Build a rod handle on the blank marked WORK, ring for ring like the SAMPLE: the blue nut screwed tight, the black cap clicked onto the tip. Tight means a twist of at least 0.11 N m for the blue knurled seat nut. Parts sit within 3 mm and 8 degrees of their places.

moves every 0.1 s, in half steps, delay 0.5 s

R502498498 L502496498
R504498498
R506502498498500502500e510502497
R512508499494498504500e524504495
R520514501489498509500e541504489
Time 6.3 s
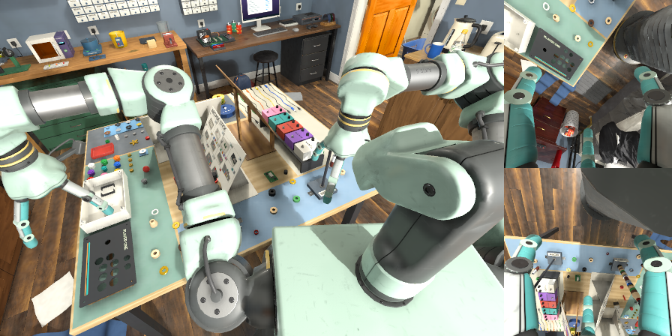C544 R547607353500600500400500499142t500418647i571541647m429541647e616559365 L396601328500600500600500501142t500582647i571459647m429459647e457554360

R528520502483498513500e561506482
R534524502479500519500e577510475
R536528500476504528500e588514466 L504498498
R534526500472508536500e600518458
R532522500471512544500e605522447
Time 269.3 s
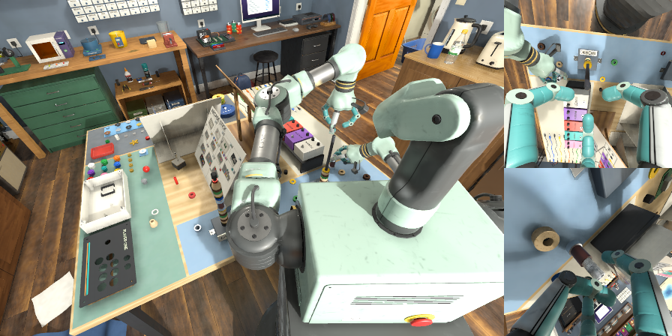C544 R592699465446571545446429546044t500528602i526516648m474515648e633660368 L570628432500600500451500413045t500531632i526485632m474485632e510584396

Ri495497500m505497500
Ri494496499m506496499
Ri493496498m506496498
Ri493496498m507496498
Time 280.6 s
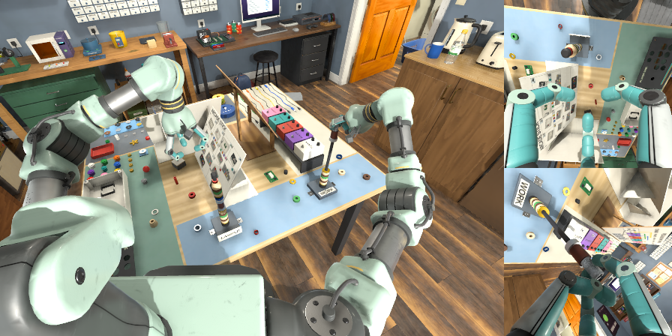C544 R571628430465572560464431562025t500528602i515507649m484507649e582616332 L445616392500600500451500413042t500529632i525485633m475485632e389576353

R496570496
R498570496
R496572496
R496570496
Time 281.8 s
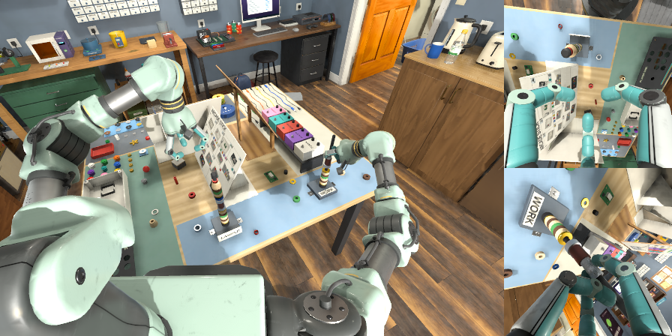C544 R571663430465572560464431562025t500528602i514507649m484507649e579635326 L445616392500600500451500413042t500529632i525485633m475485632e389576353

Ri504502499m496502499
Ri504502500
R498496496i504502500
Rt500500499i504502500m496503500
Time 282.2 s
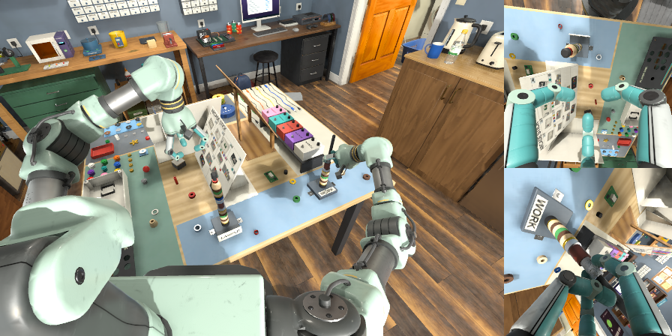C544 R571667430465572560464431562025t500528602i514507649m484506649e579637326 L445616392500600500451500413042t500529632i525485633m475485632e388576353

Rt500500499i504503500m494504501
Rt500500501i504503499m495504500
Rt500500501i503503499m497503499
Ri503503499m497504499
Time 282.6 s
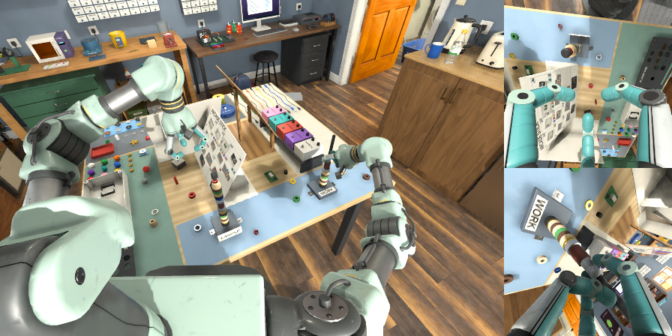C544 R571667430465572560464431562029t500528602i517508648m481508648e579637326 L445616392500600500451500413042t500529632i525485633m475485632e389576353

Ri504503499m497503499
Ri504503500m496503500
Ri505503500m495503499
Ri505504500
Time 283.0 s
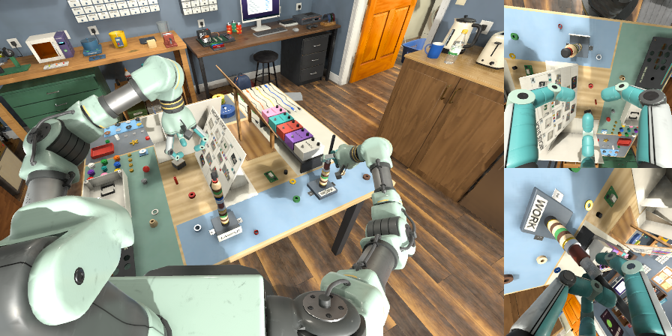C544 R571667430465572560464431562036t500528602i521511648m476511648e579637326 L445616392500600500451500413042t500529632i525485633m475485632e389576353

Ri505503500m497502500
R498496496 L496500498
R505492484 L486514501
R514490467 L474532504500502500500
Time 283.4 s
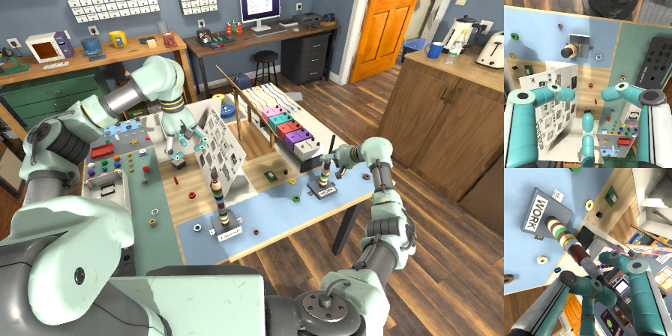C544 R571667430465572560464431562042t500528602i525514647m473515647e579637326 L445616392500600500451500413042t500529632i525485633m475485632e389576353

R523486452 L456554505500504500500
R529486444 L444570507
R527486446 L433586510500506500500
R521488455 L425598515500506500500e451594493
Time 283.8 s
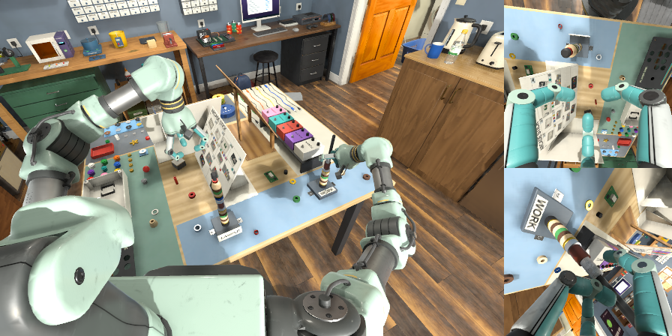C544 R571667430465572560464431562050t500528602i530517647m469517647e579637326 L445616393500600500451500413042t500529632i525485633m475485632e389576353

R512490471 L421604515500506500500e451602491
L419606515500506500500e455604483
L419606515500506500500
L419606515502506500500
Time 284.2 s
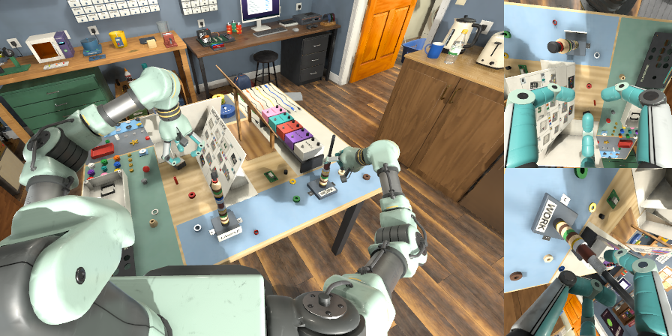C544 R575666422465572560464431562051t500528602i531518647m469517647e585638317 L438626394500600500450500414042t500529632i525485633m475485632e381586353

L419606515502506500500
L419608515502508500500
L419608515
L419608515500506502500e488584469
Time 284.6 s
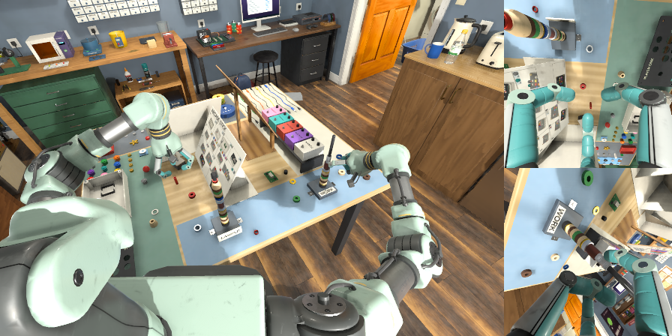C544 R577665418465572560464431562050t500528602i531518647m469517647e588638314 L426642397500600500447500415042t500529632i525485633m475485632e374599351

L419606515500506502500
L419606515500508500500
L421604515502508500500
L421602513
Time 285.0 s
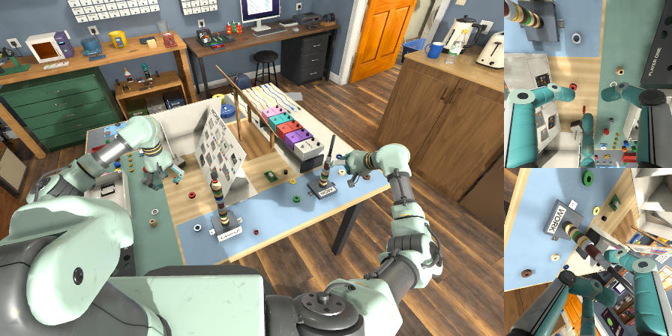C544 R578664418465572560464431562051t500528602i531518647m469517647e588638314 L411663400501600500443500418042t500529632i525485633m475485632e366618345

L429594512502506502500
L438582510
L454560509502504500500
L468542504
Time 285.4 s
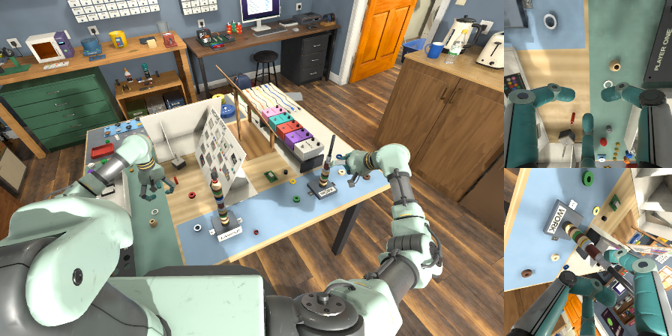C544 R578665418465572560464431562051t500528602i531518647m469517647e588638314 L399679403500600499440500420042t500529632i525485633m475485632e365627341

L480522501502502500500
L488512499
L492504498
hold
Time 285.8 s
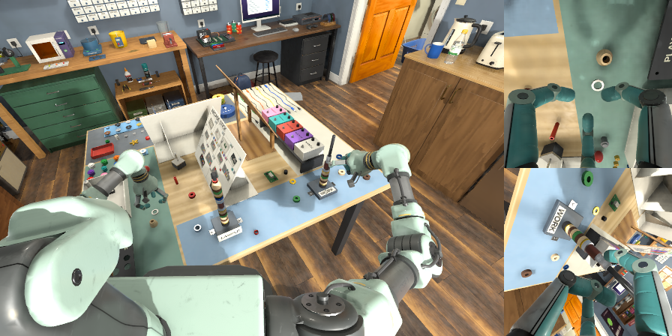C544 R577664418465572560464431562051t500528602i531518647m469517647e588638314 L386697406500600499437500422042t500529632i525485633m475485632e366636338

L498500498
L500498498
hold
hold
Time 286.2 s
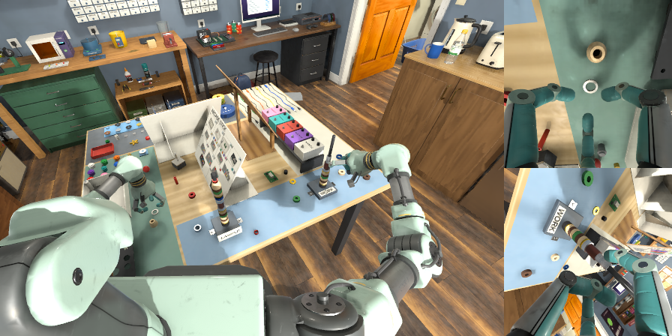C544 R577665418465572560464431562051t500528602i531518647m469517647e588638314 L382703407500600500436500423042t500529632i525485633m475485632e367638337

hold
hold
hold
R500498498
